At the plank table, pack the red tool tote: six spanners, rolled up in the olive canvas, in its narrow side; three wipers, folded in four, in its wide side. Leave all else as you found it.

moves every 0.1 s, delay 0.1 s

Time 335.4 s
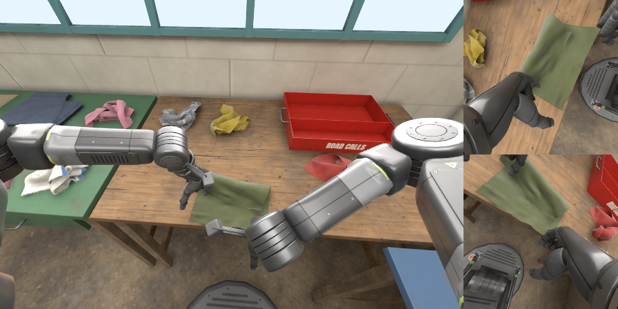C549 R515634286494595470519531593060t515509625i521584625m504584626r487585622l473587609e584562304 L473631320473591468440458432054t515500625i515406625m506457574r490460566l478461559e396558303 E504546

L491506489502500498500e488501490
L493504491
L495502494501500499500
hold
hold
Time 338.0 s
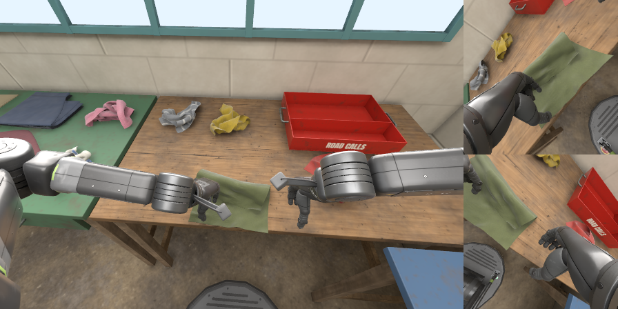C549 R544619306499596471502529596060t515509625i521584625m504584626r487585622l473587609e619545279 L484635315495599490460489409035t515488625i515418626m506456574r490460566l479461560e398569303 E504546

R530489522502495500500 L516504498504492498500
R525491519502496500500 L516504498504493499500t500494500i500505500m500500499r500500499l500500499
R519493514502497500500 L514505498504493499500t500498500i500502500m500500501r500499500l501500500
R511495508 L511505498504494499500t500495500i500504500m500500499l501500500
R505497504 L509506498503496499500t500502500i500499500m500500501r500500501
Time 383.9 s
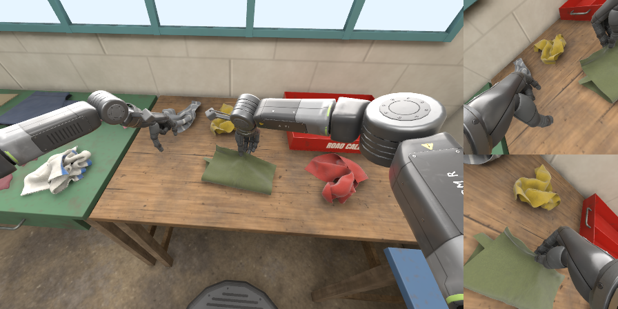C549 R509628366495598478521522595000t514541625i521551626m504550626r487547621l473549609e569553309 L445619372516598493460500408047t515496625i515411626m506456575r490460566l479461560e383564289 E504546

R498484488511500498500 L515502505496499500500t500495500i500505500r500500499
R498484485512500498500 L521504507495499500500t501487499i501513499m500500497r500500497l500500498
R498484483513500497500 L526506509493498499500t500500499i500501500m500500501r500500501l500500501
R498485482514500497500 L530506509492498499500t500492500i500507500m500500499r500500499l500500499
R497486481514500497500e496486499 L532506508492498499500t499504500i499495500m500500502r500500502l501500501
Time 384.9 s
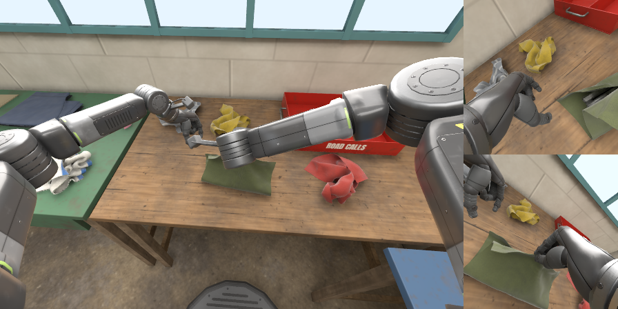C549 R506614352505597522521478595000t514540625i521551626m504550626r487547621l473549609e570540307 L470624377521594474466482408036t515488624i515418626m506456574r490460566l479461559e403567306 E504546

R498493479508500498500 L535500496498497496500t500494500i500505500m500500499r500500499
R497494479508500498500 L535500495498496496500t500499500i500500499m500500501r500500501
R497495481507500499500 L531500496498496497500i500501500
R498496483505500499500 L526500496498497498500
R499496488504500499500 L520500497499498498500
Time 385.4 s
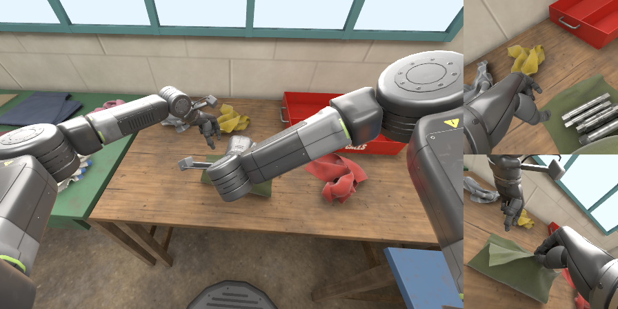C549 R504611342508593536520463591000t514541625i521551626m504550626r487547621l473549609e565538308 L487625376528592472471480406028t515483624i515423625m506457574r490460566l479461559e412568310 E504546

R500497492503500499500 L513500498
L506499498
R500499498
L501499499
hold
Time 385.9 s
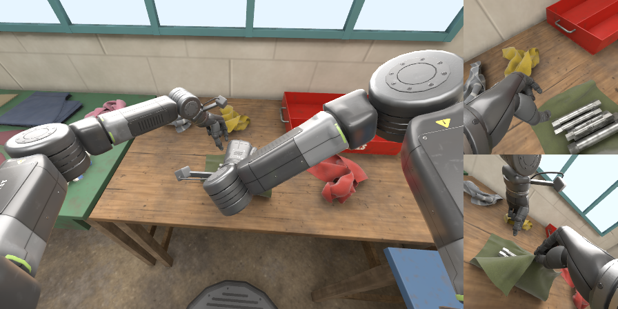C549 R504610339509591540519459589000t514541625i521551626m504550626r487547621l473549609e563538308 L493625375531591471472480406028t515483624i515423626m506457575r490460567l479461559e415569311 E504546

hold
hold
hold
hold
L501498498
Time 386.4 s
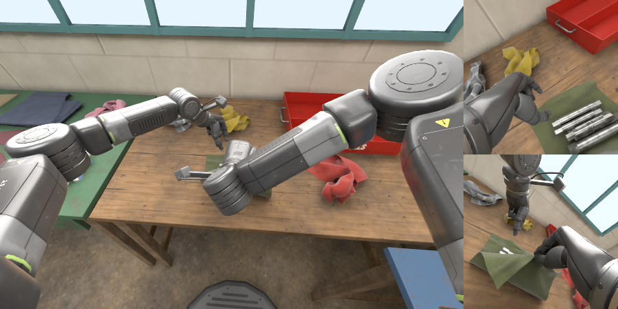C549 R504610339509591540519459589000t514541625i521551626m504550626r487547621l473549609e563538308 L493625375531591471472480406028t515483624i515423626m506457575r490460567l479461559e415569311 E504546

hold
L501499499
hold
hold
hold
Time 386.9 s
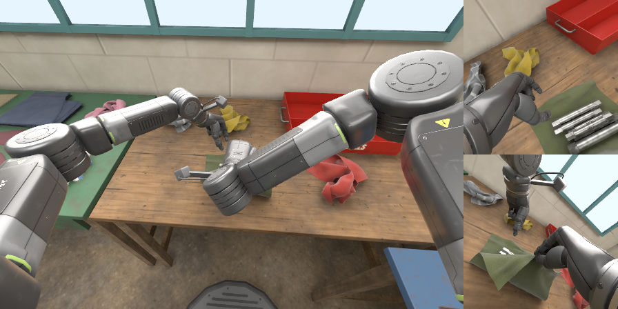C549 R504610339509591540519459589000t514541625i521551626m504550626r487547621l473549609e563538308 L493625375531591471472480406028t515483624i515423626m506457575r490460567l479461559e415569311 E504546

hold
hold
hold
hold
L502499499500502500500
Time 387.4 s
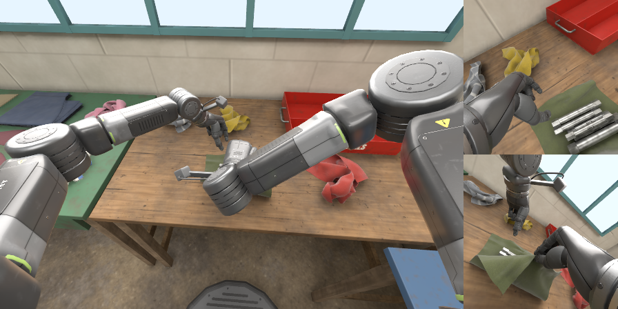C549 R504610339509591540519459589000t514541625i521551626m504550626r487547621l473549609e563538308 L493625375531591471472480406028t515483624i515423626m506457575r490460567l479461559e415569311 E504546

L503499498501504500500i500501500
L505501497503508501500t500499500
L506502496505511501500t500499500
L508503496506514501500
L508503495506516501500i500501500e505502501
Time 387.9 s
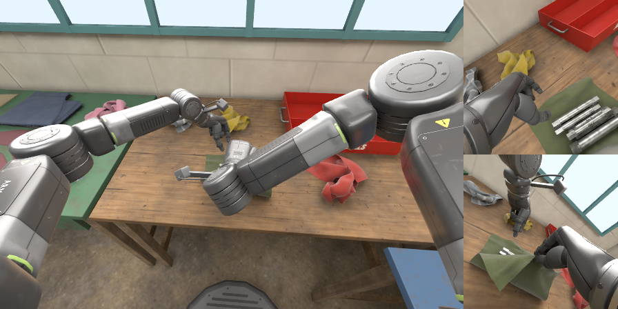C549 R504610339509591540519459589000t514541625i521551626m504550626r487547621l473549609e563538308 L495626374527592472462483409027t515483624i515424626m506457575r490460567l479461559e416570311 E504546

L509503495506517501500t500495499i500505499m500500499r500500499
L508503495506517501500t500498500i500502500
L509504495506518501500t500496500i500504500
L509503494507518501500t500501500i500499500
L508503495507517501500m500500501
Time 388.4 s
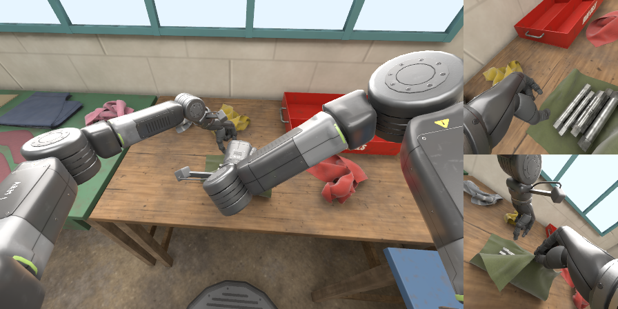C549 R504610339509591540519459589000t514541625i521551626m504550626r487547621l473549609e563539308 L499629372517595475437491423023t515480624i515427625m506457574r490460566l479461559e419572312 E504546

L508503495507517501500t500501500i500499500
L509504494506518501500
L508503494506518501500t500499500i500501500
L508504494506518501500t500495500i500505500m500500499
L508504495507517501500t500499500i500502500m500499500
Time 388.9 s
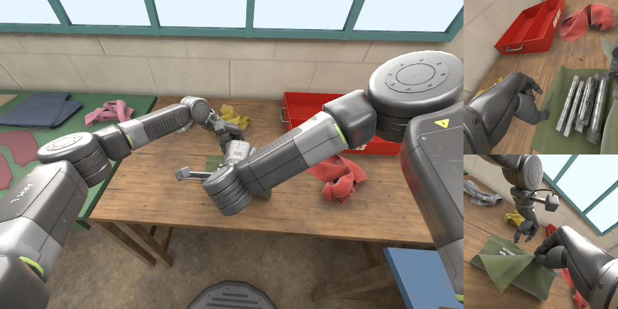C549 R504610339509591540519459589000t514541625i521551626m504550626r487547621l473549609e563538308 L502631370509598482416498446023t515480624i515426625m506457574r490460566l479461559e423576312 E504546

L508504494506517501500t500495499i500505499m500500499e510502502
L508505493505518501500t500501500i500499500m500500501e512502503
L508505492503518501500
L508506491502518500500i500499501
L508506491502519500500t500496500i500504500m500500499
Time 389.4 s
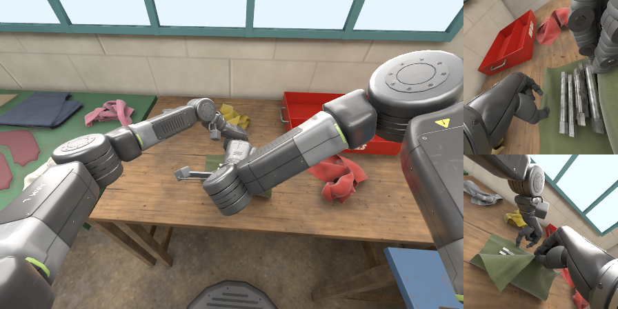C549 R504610339509591540519459589000t514541625i521551626m504550626r487547621l473549609e563538308 L506634367503599490403500476019t515477624i516429625m506457574r490460566l479461559e428577313 E504546

L507507491502519500500t500499500i500501500m500500499
R501499498 L507507490501518500500
R500500497501500500500 L506507490501517500500m500500501
R500501495 L505506490500514500500
R500503493502500500500 L503504489499510501500
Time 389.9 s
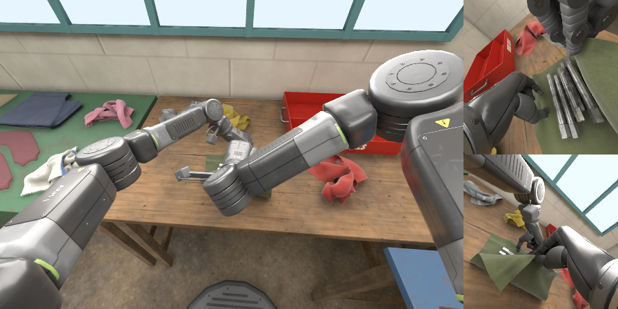C549 R504610339509591540519459589000t514541625i521551626m504550626r487547621l473549609e563538308 L509638363500600492400501509018t515476624i516430625m506457574r490460566l479461559e437580313 E504546

R499504491503500499500 L501502488498507501500
R499505490503500499500 L499500488497503501500
R499506490503500499500 L499499487496501501500
R499506490503500500500 L498499487495500501500i499500500
R499506491503500500500 L498499487495500501500t501500501
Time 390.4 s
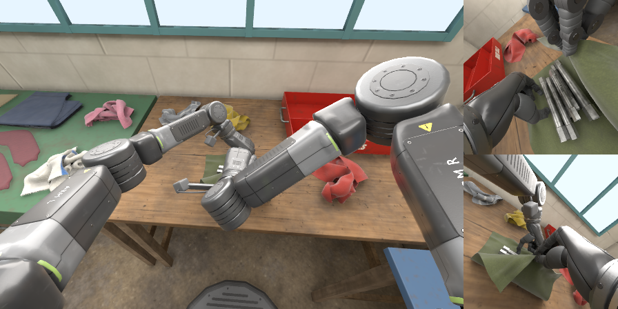C549 R503613335510589544519455587000t514541625i521551626m504550626r487547621l473549609e559541309 L510640357498599488402500520019t514477624i516429625m506457575r490460566l479461559e439581313 E504546

R500505492 L498500487495500501500e496499500
R500505493502500499500 L498500487495500501500i500501500
R500504493502500499500e498513501 L498499488495500501500
R500502495502500499500 L498499490496500501500
R501499497 L499500492497500501500
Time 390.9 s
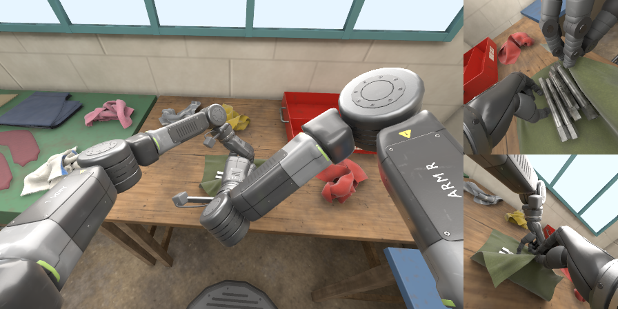C549 R503616332510587548518451585000t514541625i521551626m504550626r487547621l473549609e556546309 L508640351496598479402500520018t514477625i515429626m506457575r490460566l479461559e436581313 E504546

R501496499501500500500 L500500495498500500500
R501493501 L500499497
R501492502
R501491503 Lt502500499
R501492503
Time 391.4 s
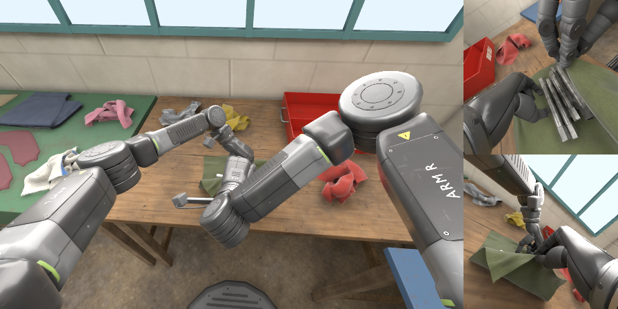C549 R503615332511587549518450585000t514540625i521551626m504550626r487547621l473549609e557545309 L508640349496597476402500520018t514477625i515430626m506457575r490460566l479461559e436582313 E504546

R501492504
R501493505
R502494505
R502495505
R502495506
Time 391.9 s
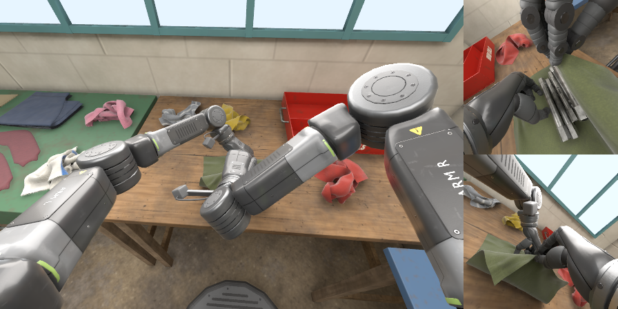C549 R504612334511587549518450585000t514540625i521551626m504550626r487547621l473549609e558543309 L508640349496597476402500520018t515477624i515430626m506457575r490460566l479461559e436582313 E504546

R502495506
R502495504 Lt501500501
R501496503 Li501500499
hold
R500498500
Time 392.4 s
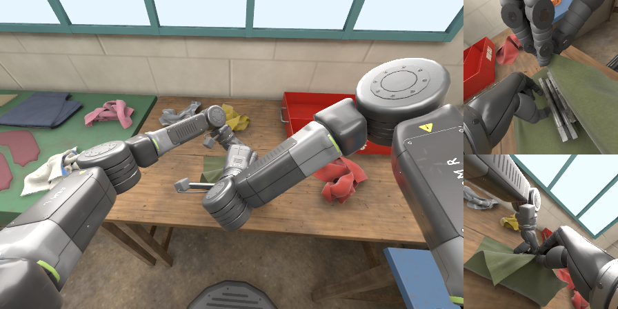C549 R504610337511587549518450585000t514540625i521551626m504550626r487547621l473549609e560541309 L508640349496597476402500520019t515477625i515430625m506457575r490460566l479461559e436582313 E504546

hold
hold
Lt500496499i500501500m500500499
Lt500493499i500504500m500500497r500500498l500500498
Lt500495499i500503500r500500497
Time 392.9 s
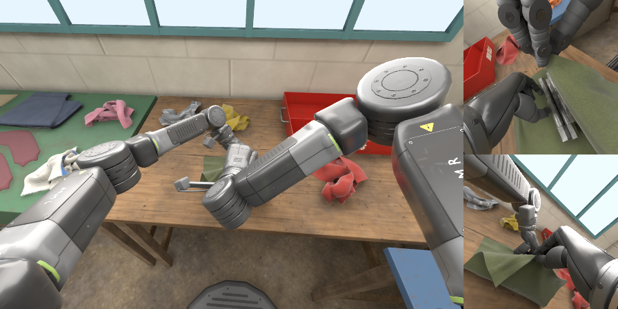C549 R504610338511587549518450585000t514540625i521551626m504550626r487547621l473549609e560541309 L508640349496597476402500520018t515476625i516430625m506457574r490460566l479461559e436582313 E504546

Lm500500497r500500497l500500497
Lm500500497r500500497
Lt500501500i500501500m500500497r500499498l500499498
hold
hold
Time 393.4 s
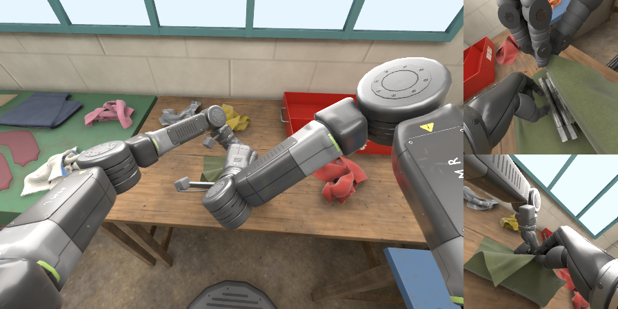C549 R504610338511587549518450585000t514540625i521551626m504550626r487547621l473549609e560541309 L508640349496597476402500520012t515472624i515432625m506457569r490460561l479460555e436582313 E504546

L500499498t500502500i500499500
R500500498 L500499497499500500500m500500501r500500501l500500501
R500500497 L499499496t500502500m500500502
R500501496 L499499495498500501500i500499500r500500502l500501502
R500501496 L499500494498500501500t501502501m500500502
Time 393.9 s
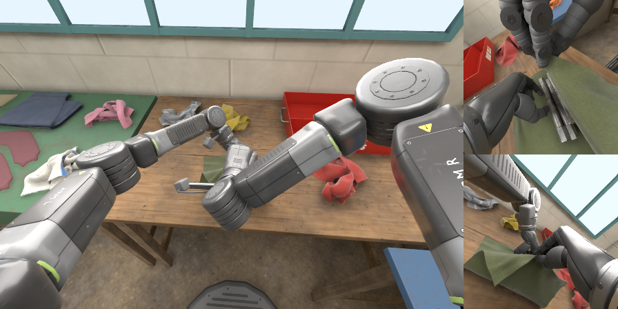C549 R504610337511587549518450585000t514540625i521551626m504550626r487547621l473549609e560541309 L508640348496597475402501520014t514474624i515431625m507457570r490459562l478460556e436582312 E504546

R500501496 L500500493497500501500
R500500496 L499501493t501500500
L500501495499500500500t501500500
R500498498501500500500 L500502497499500500500
R500496499 L500502498
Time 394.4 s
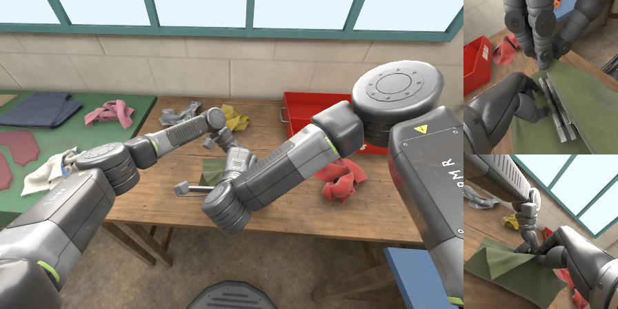C549 R504611336511587549518450585000t514540625i521551626m504550626r487547621l473549609e559542309 L507640346495596472402500519015t514474624i515431625m507457571r490459563l478461557e435583312 E504546

R501494499 Lt501499500i500501500
R501493500501500500500 Lm500500499r500500499
R501493501 Ll501500499
R501494502502500500500 Lt501500500
R501496504 Lt501498500
